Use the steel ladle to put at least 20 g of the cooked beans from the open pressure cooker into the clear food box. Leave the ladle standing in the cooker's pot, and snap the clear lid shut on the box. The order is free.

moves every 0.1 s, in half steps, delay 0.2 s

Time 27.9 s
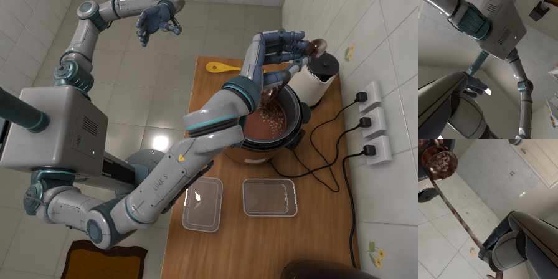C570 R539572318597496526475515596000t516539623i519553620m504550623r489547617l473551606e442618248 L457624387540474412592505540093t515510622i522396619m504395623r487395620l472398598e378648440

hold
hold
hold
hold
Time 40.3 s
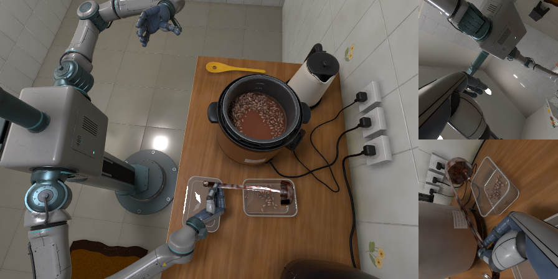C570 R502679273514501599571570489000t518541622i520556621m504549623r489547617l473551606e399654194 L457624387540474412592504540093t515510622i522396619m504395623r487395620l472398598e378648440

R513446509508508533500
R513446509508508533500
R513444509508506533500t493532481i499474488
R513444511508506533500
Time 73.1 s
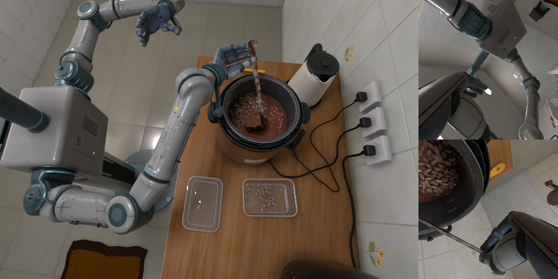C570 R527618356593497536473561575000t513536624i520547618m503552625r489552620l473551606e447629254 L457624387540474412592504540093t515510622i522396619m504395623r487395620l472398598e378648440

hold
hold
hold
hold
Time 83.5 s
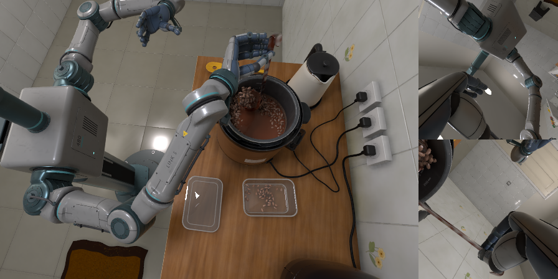C570 R532594341594496534467516593000t517539623i519551620m507552625r489551616l473551606e447633249 L457624387540474412592505540093t515510622i522396619m504395623r487395620l472398598e378648440

R511480463508500503500
R513478463508500501500
R511476465506500502500t505536479i502491497m498486493r500499500
R512474467504502502500
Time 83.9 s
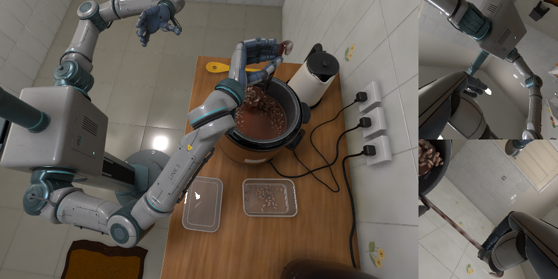C570 R535590332594497534466508594000t517539623i518551619m507551624r489549616l473551606e447634246 L457624387540474412592505540093t515510622i522396619m504395623r487395620l472398598e378648440

R510466467502504502500t504535479i501487495m499485492
R506460471500506500500i499484493m502484491
R504456472498508498500
R504456472496508498500t503534479r500503502
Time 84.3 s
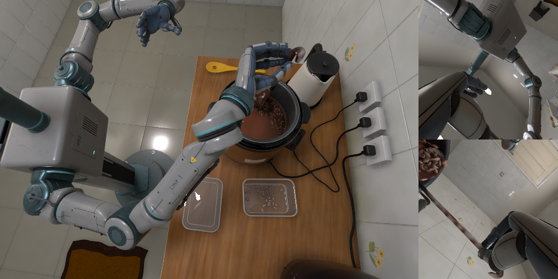C570 R538583325595497532468505595000t517540622i518553620m502551624r489549616l473551606e446630246 L457624387540474412592505540093t515510622i522396619m504395623r487395620l472398598e378648440

R506458473496508498500t501534479i497482492
R504466478498506500500t500535479r500501501
R503476486498504500500t500535479r500498499
R502488494i498484492r500499500
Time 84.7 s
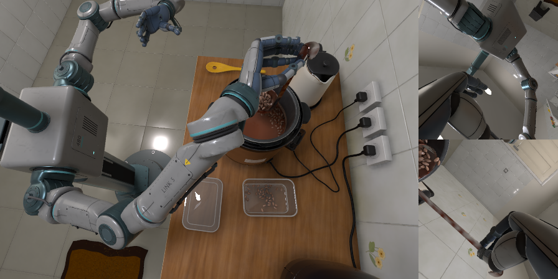C570 R539575319596496528473508596000t519540623i524552620m504552624r489552618l473551606e444624248 L457624387540474412592505540093t515510622i522396619m504395623r487395620l472398598e378648440

hold
Rt500534480m502484491
hold
R500498498
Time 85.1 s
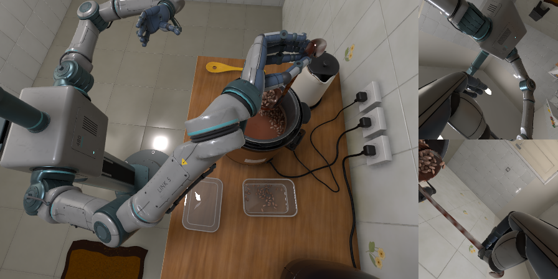C570 R540572318596497526474509596000t518540622i519553620m504552624r488551618l473551606e444622249 L457624387540474412592505540093t515510622i522396619m504395623r487395620l472398598e378648440

Rt500533480i501484493m502483490r500499499
hold
hold
Rt498533480i500482492m501484491
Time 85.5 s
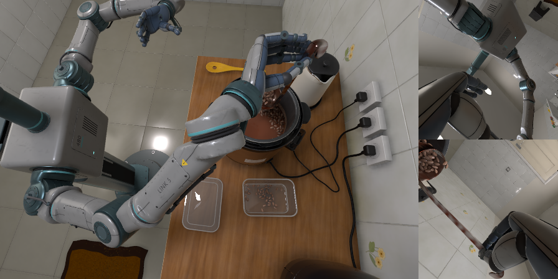C570 R540572317596497526474509596000t517540622i520553620m504552624r488551618l473551606e444622249 L457624387540474412592505540093t515510622i522396619m504395623r487395620l472398598e378648440

hold
hold
hold
Rt498533481r500501500
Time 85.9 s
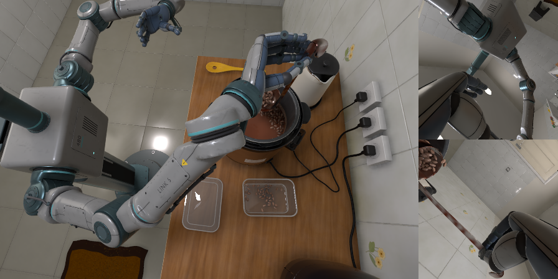C570 R540572317596497526474509596000t516540622i519553620m504552624r488551617l473551606e444622249 L457624387540474412592505540093t515510622i522396619m504395623r487395620l472398598e378648440

hold
hold
hold
hold
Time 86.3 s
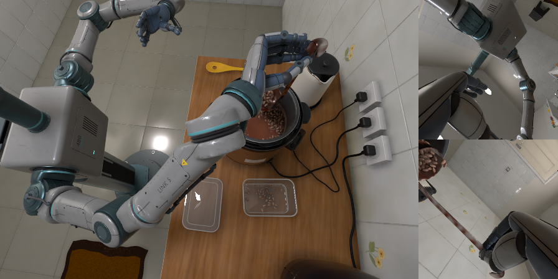C570 R540572317596497526474509596000t516540622i518553620m504552624r488552617l473551606e444622249 L457624387540474412592505540093t515510622i522396619m504395623r487395620l472398598e378648440

hold
Rt497533481i502483493
hold
hold
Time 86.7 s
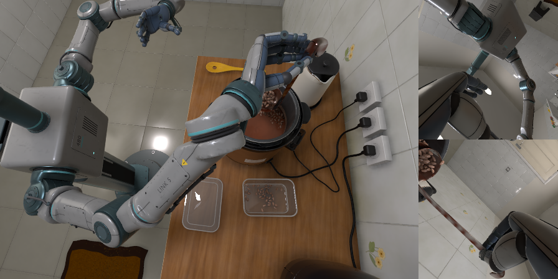C570 R540572317596497526474509596000t516540622i518553620m504552624r488552617l473551606e444622249 L457624387540474412592505540093t515510622i522396619m504395623r487395620l472398598e378648440

hold
hold
hold
hold
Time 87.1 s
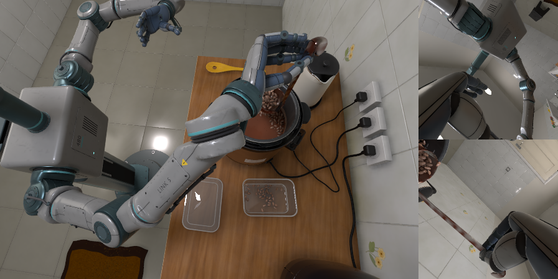C570 R540572317596497526474509596000t514540623i518552620m504552624r488552617l473551606e444622249 L457624387540474412592505540093t515510622i522396619m504395623r487395620l472398598e378648440

hold
hold
hold
hold
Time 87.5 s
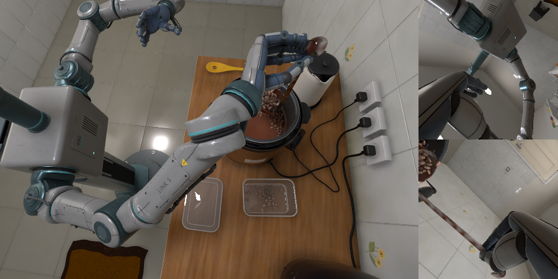C570 R540572317596497526474509596000t514540623i518552620m504552624r488552617l473551606e444622249 L457624387540474412592505540093t515510622i522396619m504395623r487395620l472398598e378648440

hold
hold
hold
hold
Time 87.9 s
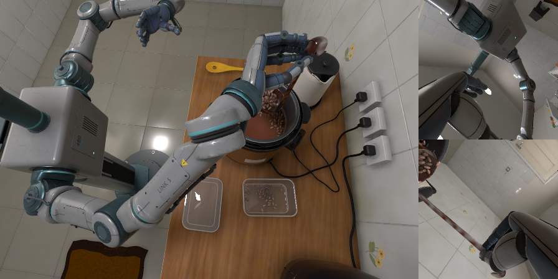C570 R540572317596497526474509596000t514540623i518552620m504552624r488552617l473551606e444622249 L457624387540474412592505540093t515510622i522396619m504395623r487395620l472398598e378648440

hold
R497500490502502500500
R495498480t497533480i502483492
R494498468502502500500
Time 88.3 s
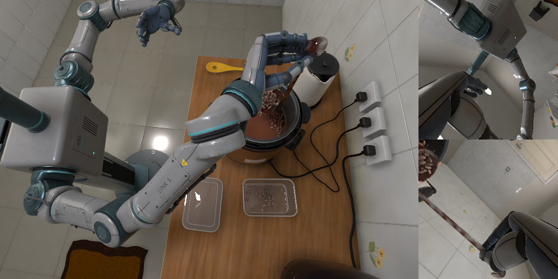C570 R540572317597497526474509596000t514540623i518552620m504552624r488552617l473551606e443622248 L457624387540474412592505540093t515510622i522396619m504395623r487395620l472398598e378648440

R493498462502504502500
R495498456
R496496452502502500500
R498496446502504500500
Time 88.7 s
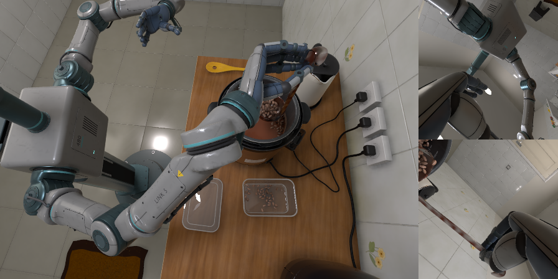C570 R539572310597497523477507597000t514539623i520552620m504552624r488553618l473551606e442623242 L457624387540474412592505540093t515510622i522396619m504395623r487395620l472398598e378648440

R499496438
R501496432500502500500
R503496428500502500500
R505496427500504500500
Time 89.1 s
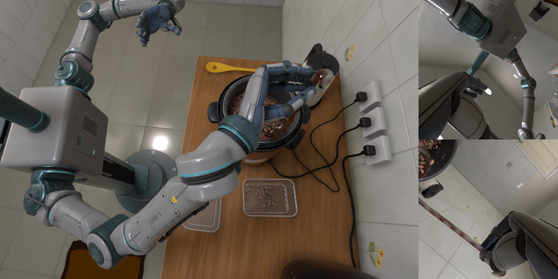C570 R538571297598496521479507598000t514539622i520552620m504552624r488553618l473551606e440625235 L457624387540474412592505540093t515510622i522396619m504395623r487395620l472398598e378648440

R505496427498504500500
R503496428
R503496428498502500500
R507504433
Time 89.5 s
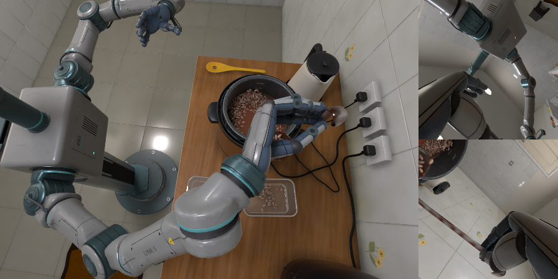C570 R540571281598497519481508598000t514539622i520552620m504552624r488553618l473551606e438625231 L457624387540474412592505540093t515510622i522396619m504395623r487395620l472398598e378648440

R512514439496500498500
R518534451492496499500t498533481i499482492
R525548464490492499500
R530560472490490497500
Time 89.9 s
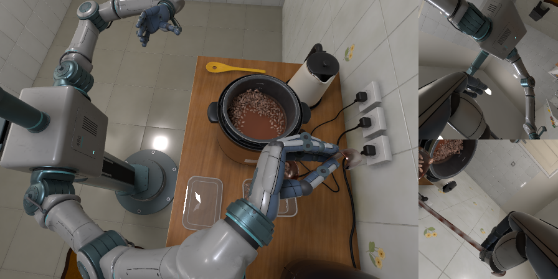C570 R542573267598496519481510598000t514539622i520552620m504552624r488553618l473551606e437625229 L457624387540474412592504540093t515510622i522396619m504395623r487395620l472398598e378648440

R530566476488490497500
R528566476486490497500
R527564480486490497500r499500500
R519562487484488495500
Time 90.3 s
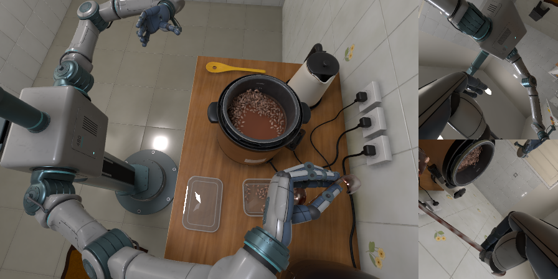C570 R548586261596496527474519595000t514539623i521551620m504552624r488553618l473551606e439627231 L457624387540475412592505540093t515510622i522396619m504395623r487395620l472398598e378648440

R510554497481486491500
R497546510477486488500
R487540519473486486500
R480534524471484484500
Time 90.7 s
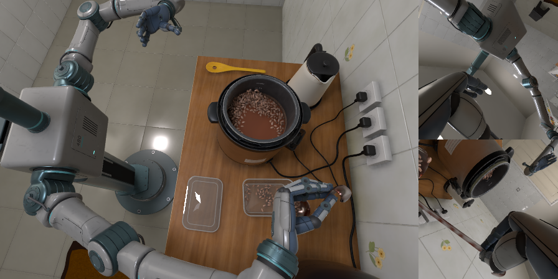C570 R551599259593494537467533588000t514539623i521551620m504552624r487553618l473551606e441629233 L457624387540474412592505540093t515510622i522396619m504395623r487395620l472398598e378648440

R476532528471482484500
R476532528473482484500
R478530528473482484500
R478532530471484484500
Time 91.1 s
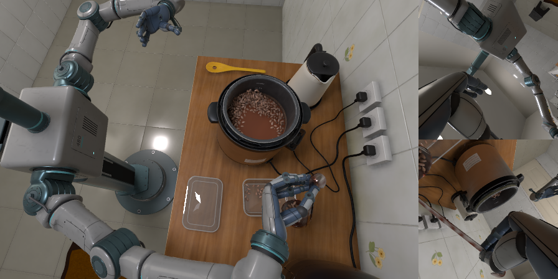C570 R547607265587492549463555575000t514539623i521551620m504551624r487553618l473551606e439634228 L457624387539475412592504540093t515510622i522396619m504395623r487395620l472398598e378648440

R476530530471484482500
R476530528471482482500i499482491m501486493r501499500
R476532530471482482500
R476534528471482482500
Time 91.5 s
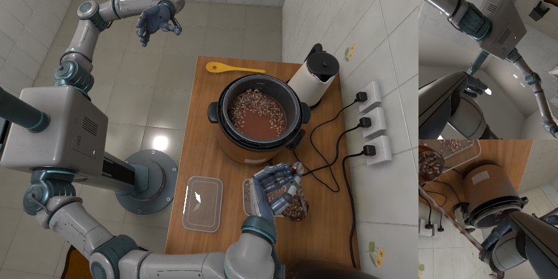C570 R541614272579493561463574556000t515539623i521552620m504550624r487553618l473551606e438636224 L457624387539474412592505540093t515510622i522396619m504395623r487395620l472398598e378648440

R476532524473482482500i499480490m502486491
R471534516477480482500
R467538510478480480500
R462540503480478475500t495534480i499479489m501489493r500499500
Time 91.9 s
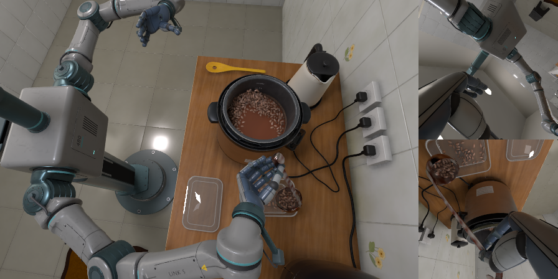C570 R536621278569497572468588535000t516539623i520553620m504548623r488552618l473551606e436639220 L457624387540474412592505540093t515510622i522396619m504395623r487395620l472398598e378648440

R462540499482478475500
R462540497482478475500i499478489m501490494
R460542497482476475500m500491495
R460542497482476475500
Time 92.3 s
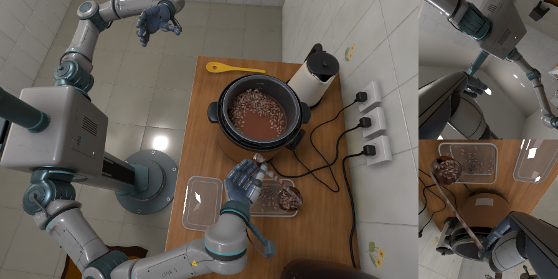C570 R527631279556496583480596518000t516539623i520553620m505549623r488551618l473551606e430644213 L457624387539475412592504540093t515510622i522396619m504395623r487395620l472398598e378648440

R462540499482478475500m502488493r500499500
R468534498484482479500
R476526500489486485500
R486514501493492490500m502490494
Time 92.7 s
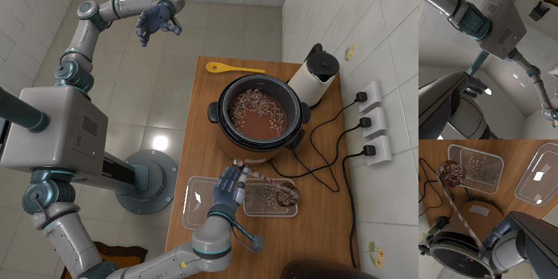C570 R518640279541498591497600503000t516539623i520554621m503548622r488551618l473551606e423648207 L457624387540475412592504540093t515510622i522396619m504395623r487395620l472398598e378648440

hold
hold
Rt494534480i500476488m503488493r500499500
hold
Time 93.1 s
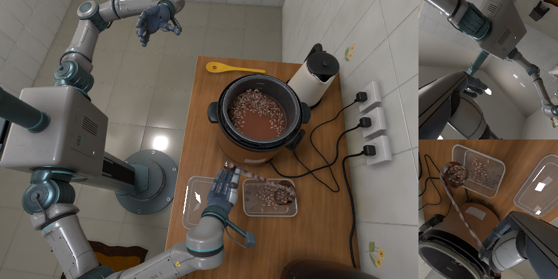C570 R515642278536500593502600499000t516539623i520554621m503547622r488550618l473551606e422648206 L457624387540474412592505540093t515510622i522396619m504395623r487395620l472398598e378648440

hold
Rm502491495
hold
hold
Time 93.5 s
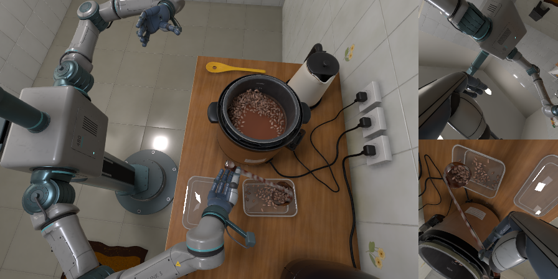C570 R515642278536500593502600499000t517539623i519554621m504547622r488549618l473551606e422648206 L457624387540474412592504540093t515510622i522396619m504395623r487395620l472398598e378648440

Rt494534479m502490494r500499500
hold
Rm502491495
Rm500495497
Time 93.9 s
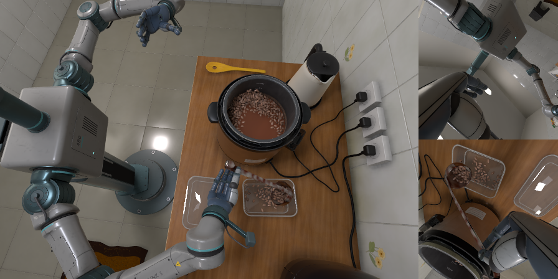C570 R515642279537500593502600499000t517539623i519554621m504547622r488549618l473551606e422648206 L457624387540474412592505540093t515510622i522396619m504395623r487395620l472398598e378648440

Rm500496498r500499500
hold
Rm500494497
hold
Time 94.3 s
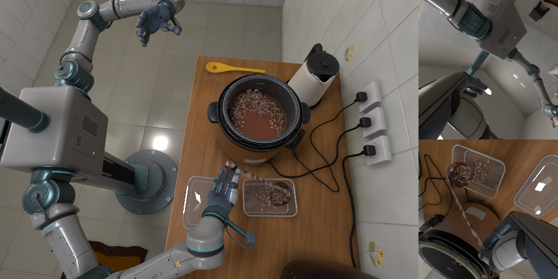C570 R515642279537500593502600499000t517540622i519554621m505548623r488548618l473551606e422648206 L457624387540474412592505540093t515510622i522396619m504395623r487395620l472398598e378648440

Ri501477489m500494497r500499500
Rm501492496
Ri501476488
hold
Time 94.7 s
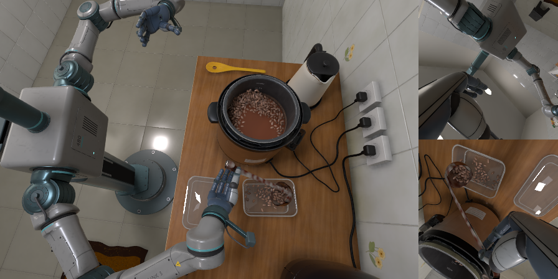C570 R515642279537500593502600499000t517540622i519555621m504548623r488547618l473551606e422648206 L457624387540474412592505540093t515510622i522396619m504395623r487395620l472398598e378648440

Rt493534479i501477489m503491494r500499500
hold
Ri501475488
Ri501476489m502491495
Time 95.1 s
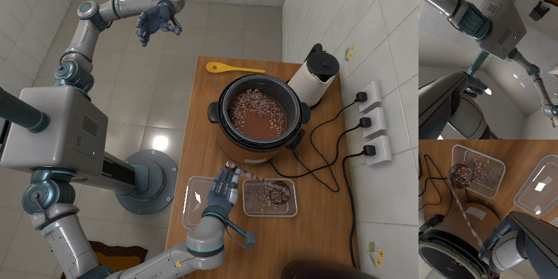C570 R515642278537500593502600499000t517540622i519555621m503547622r488546618l473551606e422648206 L457624387540474412592505540093t515510622i522396619m504395623r487395620l472398598e378648440

hold
Ri501475488m502493496r500499500
Rm500497499
Rm498500500
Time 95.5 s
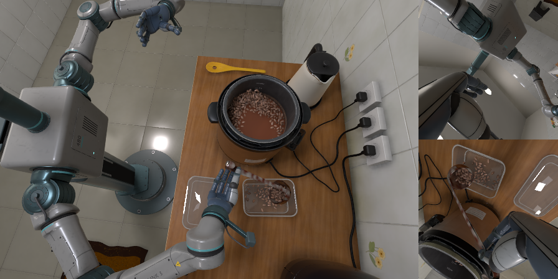C570 R515642279536500593502600499000t517539622i519555621m506547622r488546618l473551606e422648206 L457624387540474412592505540093t515510622i522396619m504395623r487395620l472398598e378648440

Rt493535478m498501501r500501500
Rm499497499
Rt493534479i501476489m500494497
Rm500492496r500499500
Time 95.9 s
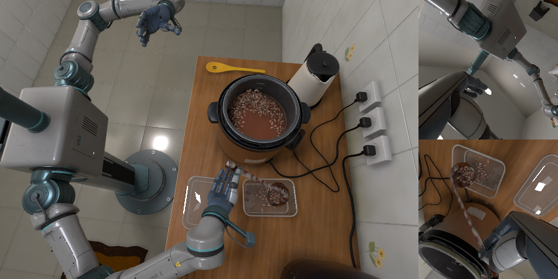C570 R515642279537500593502600499000t517540622i519555621m504549623r488545618l473551606e422648206 L457624387540474412592505540093t515510622i522396619m504395623r487395620l472398598e378648440

hold
Ri501477489m501492495
Ri501476489m502491495r500501500
Ri501474487m503490494
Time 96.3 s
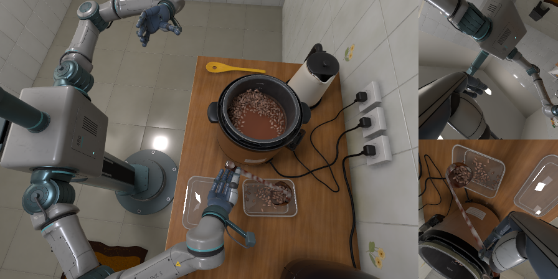C570 R515642278537500593502600499000t517540622i519555621m503548623r488545618l473551606e422648206 L457624387540474412592505540093t515510622i522396619m504395623r487395620l472398598e378648440

hold
Ri501475488m502492496r500499500
hold
hold
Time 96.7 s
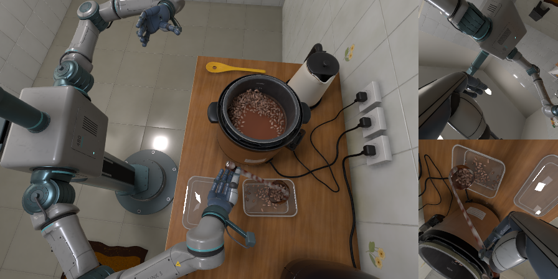C570 R515642279537500593502600499000t517540622i519555621m503547622r488546618l473551606e422648206 L457624387540474412592505540093t515510622i522396619m504395623r487395620l472398598e378648440

Rm501494496r500501500
hold
hold
Rm500495497r500499500
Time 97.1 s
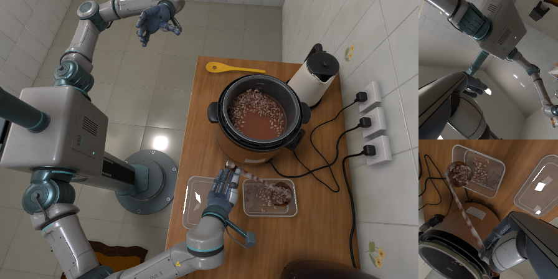C570 R515642279537500593502600499000t517540622i519555621m505548623r488545618l473551606e422648206 L457624387540474412592505540093t515510622i522396619m504395623r487395620l472398598e378648440

hold
hold
Rm500493497r500501500
hold
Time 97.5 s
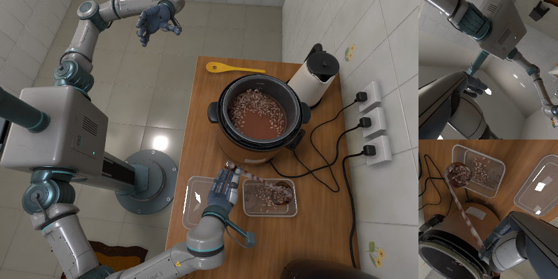C570 R515642279537500593502600499000t517540622i519555621m504549623r488545618l473551606e422648206 L457624387540474412592505540093t515510622i522396619m504395623r487395620l472398598e378648440

hold
Rm502491495r500499500
hold
hold
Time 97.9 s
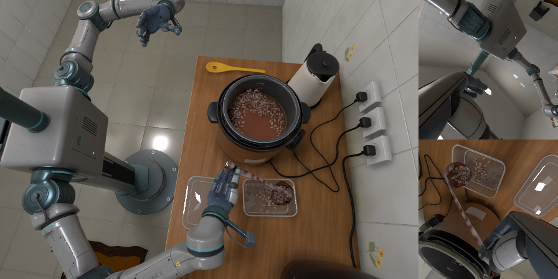C570 R515642279537500593502600499000t517540622i519555621m503548623r488546618l473551606e422648206 L457624387540474412592505540093t515510622i522396619m504395623r487395620l472398598e378648440

R496506496498498494500i500474487r500501500
R489518493495494488500
R483530489495492480500
R479538488492490475500i500475488r500499500
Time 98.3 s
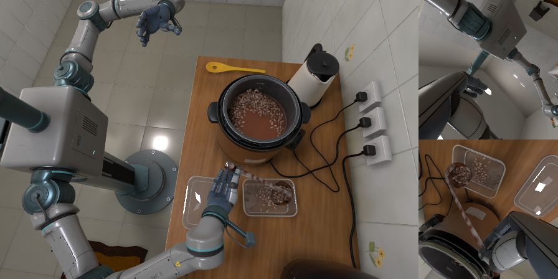C570 R515643278535500594505600498000t517540622i520555621m503548623r488545618l473551606e421649205 L457624387540474412592505540093t515510622i522396619m504395623r487395620l472398598e378648440

R477542486492488473500i500476489
R477544484492488473500
R475546484490488471500i500474487r500501500
R475544486490488471500
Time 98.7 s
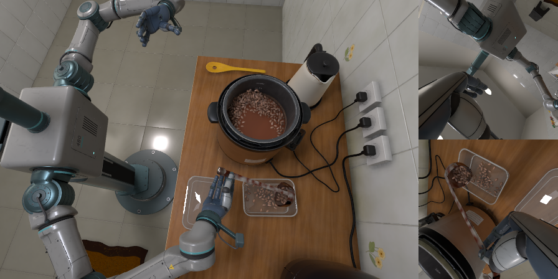C570 R510652275528499596522597494000t517540622i520556621m503548623r488545618l473551606e412652199 L457624387540475412592504540093t515510622i522396619m504395623r487395620l472398598e378648440

R477542486492488473500i500476489m502492496
R479544488492488471500i500477490r500499500
R483546487492490471500i500476488m501494497
R487548489494494470500i500473487m498499500
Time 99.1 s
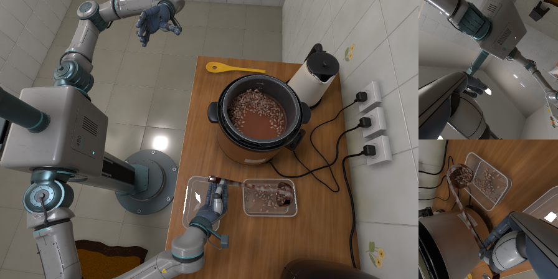C570 R505662272519501598543590491000t517540622i520556621m505548623r488546618l473551606e403653196 L457624387540474412592504540093t515510622i522396619m504395623r487395620l472398598e378648440

R489548491494494470500i500476489m498501500r500501500
R489550493494494468500i500477490m499498499r500502501
R492544495496496472500i500475488m500494497
R493538492496496476500t492532480r500499500
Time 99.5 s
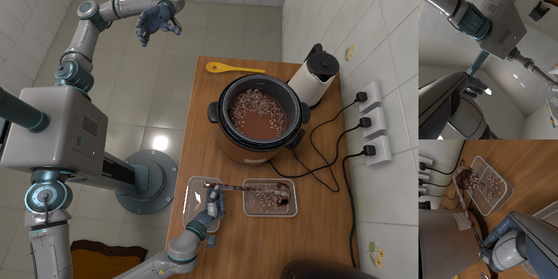C570 R502672270514502599562578490000t518541622i519557621m505549623r488545618l473551606e397654194 L457624387540474412592504540093t515510622i522396619m504395623r487395620l472398598e378648440

R496524496497498484500i500475489m501493497r500500499
hold
Ri499473487r500501500
R500498500500500498500m500495497r500499500
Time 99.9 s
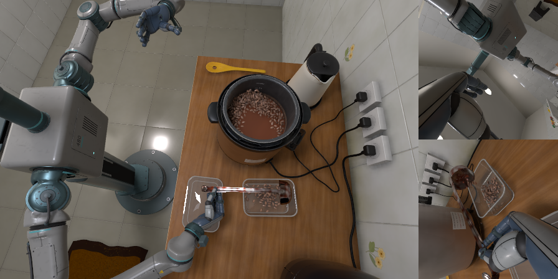C570 R500680269512503599572568489000t518541622i520557621m505549624r488546618l473551606e395654193 L457624387540475412592505540093t515510622i522396619m504395623r487395620l472398598e378648440

Ri499474488m499496498r500499500
Ri499473487
Rm500494497
Ri499475488m500493496
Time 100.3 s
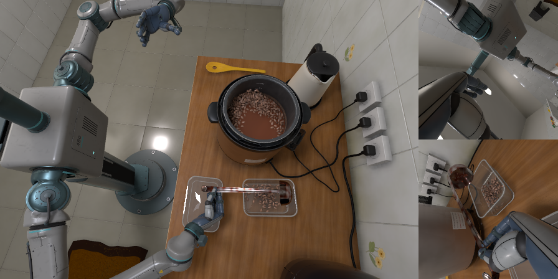C570 R500680269512503599573568489000t518541622i520557621m505549624r488545618l473551606e395654193 L457624387540474412592505540093t515510622i522396619m504395623r487395620l472398598e378648440

hold
R502490502502500504500
R506476506503502514500i499475489m501492496
R511460511506506522500
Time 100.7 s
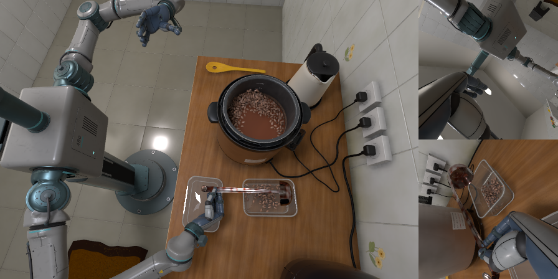C570 R500679269512503599572568489000t518541622i520557621m503548623r488545618l473551606e396654193 L457624387540474412592505540093t515510622i522396619m504395623r487395620l472398598e378648440

R513448515508508527500i499474488m502491495
R515442517508506533500i499476489m503490494
R515440517509506535500
R515442517508508533500i499475488m502491495
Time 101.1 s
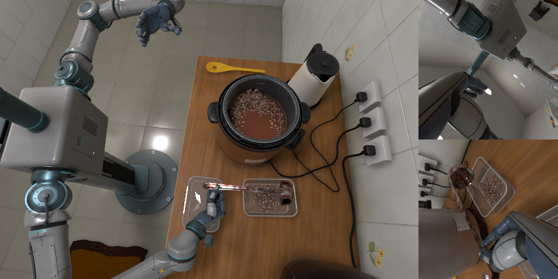C570 R503670271516500599557581490000t518541622i520557621m503547623r488545618l473551606e401654195 L457624387540474412592504540093t515510622i522396619m504395623r487395620l472398598e378648440

R515442515508508533500
R515442515508508533500i499474487m501493496
R515442517508508533500t492533479i499473487m498500500
R517440517508508533500i499475488
